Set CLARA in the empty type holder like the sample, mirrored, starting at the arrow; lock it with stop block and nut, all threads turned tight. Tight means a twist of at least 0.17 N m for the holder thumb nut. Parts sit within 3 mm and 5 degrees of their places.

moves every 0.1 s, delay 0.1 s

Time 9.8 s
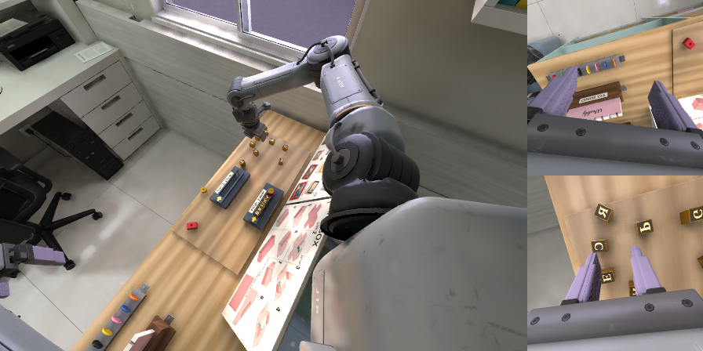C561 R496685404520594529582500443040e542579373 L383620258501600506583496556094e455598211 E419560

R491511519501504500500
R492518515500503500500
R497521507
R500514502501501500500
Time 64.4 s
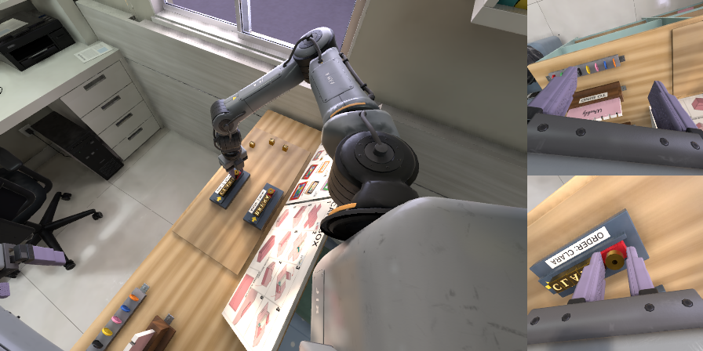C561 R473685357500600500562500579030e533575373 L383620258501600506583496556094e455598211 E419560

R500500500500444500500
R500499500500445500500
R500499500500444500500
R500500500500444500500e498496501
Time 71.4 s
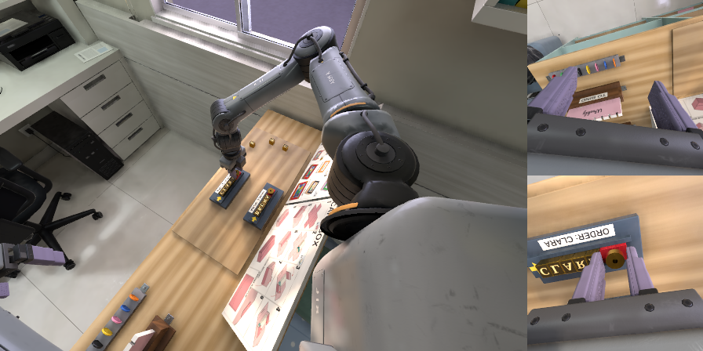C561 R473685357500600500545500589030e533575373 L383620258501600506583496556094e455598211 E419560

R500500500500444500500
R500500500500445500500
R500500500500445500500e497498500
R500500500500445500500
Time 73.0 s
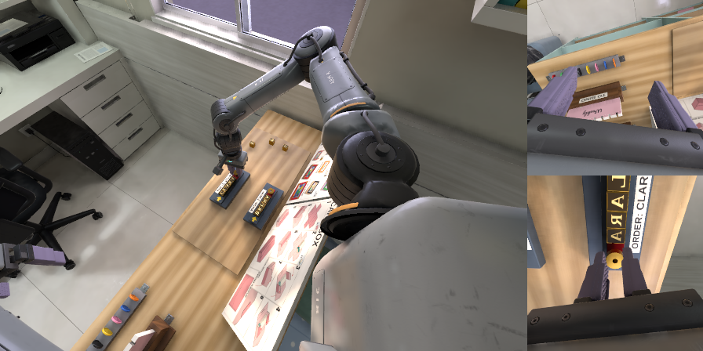C561 R473685357500600500408500540021e533575373 L383620258501600506583496556094e455598211 E419560

R500500500500555500500
R500500500500556500500
R500500500500556500500
R500500500500556500500
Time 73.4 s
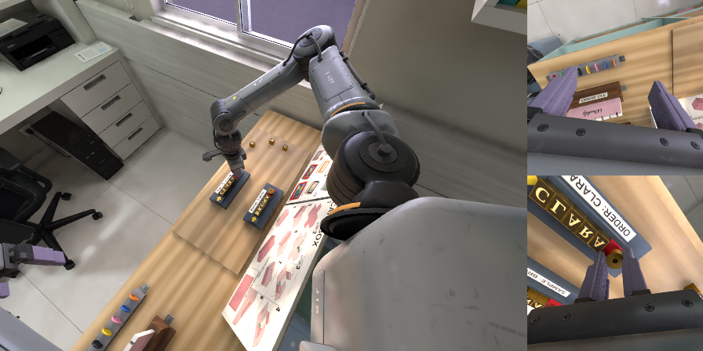C561 R473685357500600500468500595021e533574373 L383620258501600506583496556094e455598211 E419560

R500500500500556500500
R500500500500556500500
R500500500500556500500
R500500500500556500500
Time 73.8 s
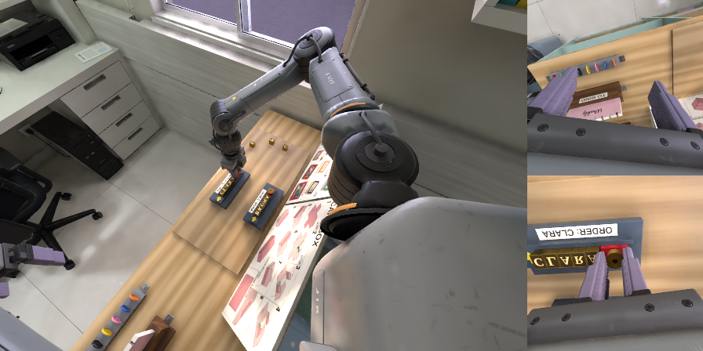C561 R473685357500600500559499581021e533575373 L383620258501600506583496556094e455598211 E419560

R500500500500555501500
R500500500500555501500e500497501
R500500500499556500500
R500500500499556500500
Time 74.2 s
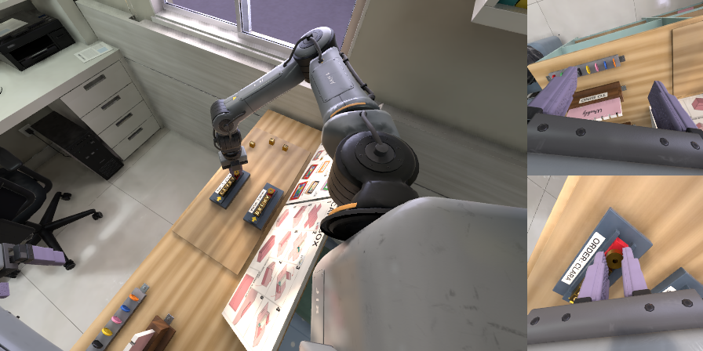C561 R473685357500600500598500520021e533575373 L383620258501600506583496556094e455598211 E419560

R500500500500556500500
R500500500500555500500
R500500500500555500500
R500500500500556500500
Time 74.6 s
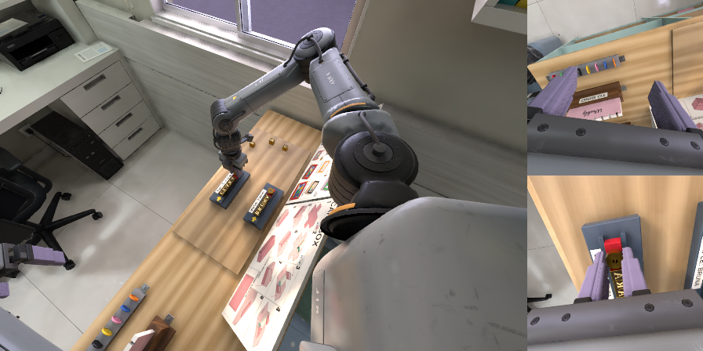C561 R473685357500600500580500440021e533575373 L383620258501600506583496556094e455598211 E419560

R500500500500556500500
R500500500500556500500
R500500500500556500500
R500500500500556500500e500497501
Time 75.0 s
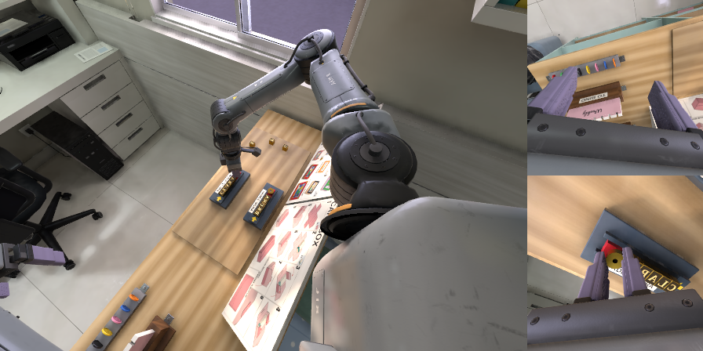C561 R473685357500600500508500400021e533576373 L383620258501600506583496556094e455598211 E419560

R500500500500555500500
R500500500500555500500
R500500500500552500500
R500500500500533500500
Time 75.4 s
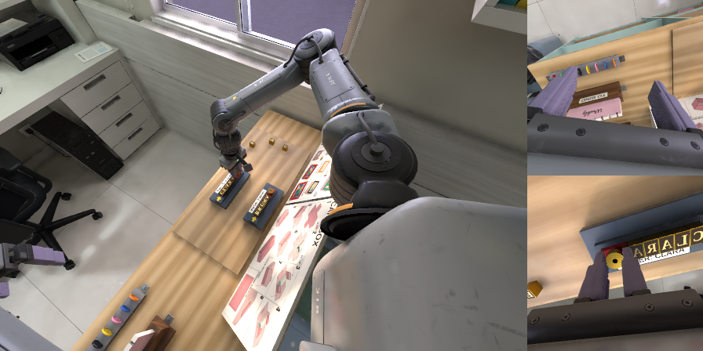C561 R473685357500600500432500427021e533576373 L383620258501600506583496556094e455598211 E419560

hold
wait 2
R500500500500500500510
R500500500500500500509
hold
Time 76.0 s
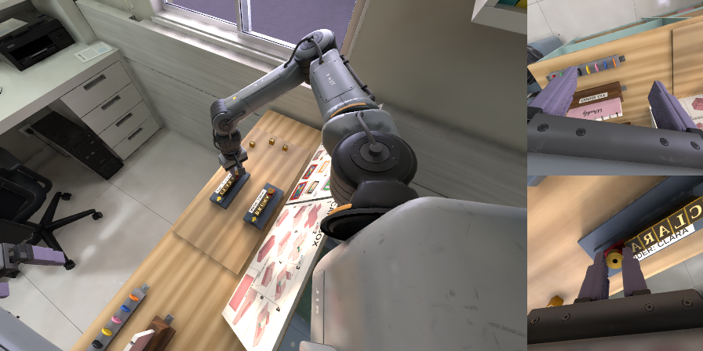C561 R473685357500600500419500441021e533576373 L383620258501600506583496556094e455598211 E419560

hold
hold
hold
R500500500500488500500
R500500500500465500500
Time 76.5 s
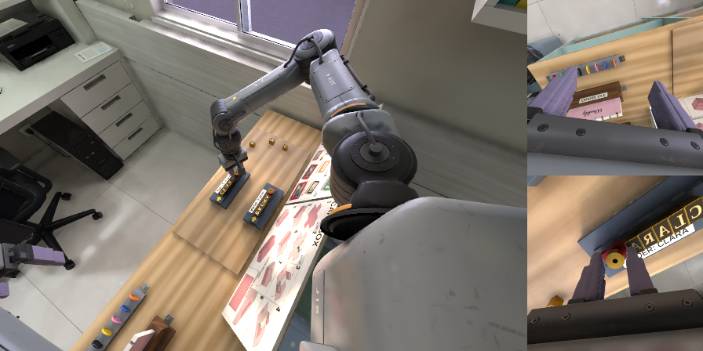C561 R473685357500600500420500439030e533576373 L383620258501600506583496556094e455598211 E419560

R500500500500450500500
R500500500500445500500
R500500500500444500500
R500500500500444500500e498498500
